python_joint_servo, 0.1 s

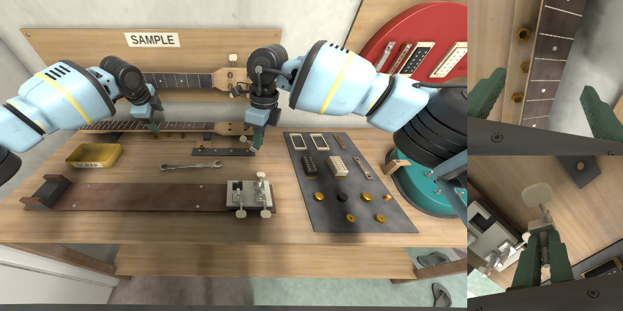R joints 122 16 -87 75 -83 97 -3, 562 -70 972, -7 0 -100, 89 -46 -6, 10. L joints 115 34 -83 65 73 -74 -59, 723 287 946, 41 0 -91, 91 0 41, 85. Torso joints 393. Base. Camera 200 1 1297, 69 0 -72, 1 -100 0
right.servo_j([2.138, 0.280, -1.524, 1.303, -1.454, 1.698, -0.061])
right.gripper.move(0.010)
left.servo_j([2.014, 0.602, -1.442, 1.134, 1.279, -1.285, -1.025])
left.gripper.move(0.085)
torso.move(0.393)
base.move(0.000, 0.000, 0.000)

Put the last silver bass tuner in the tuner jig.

right.servo_j([2.132, 0.261, -1.515, 1.323, -1.382, 1.726, 0.323])
right.gripper.move(0.000)
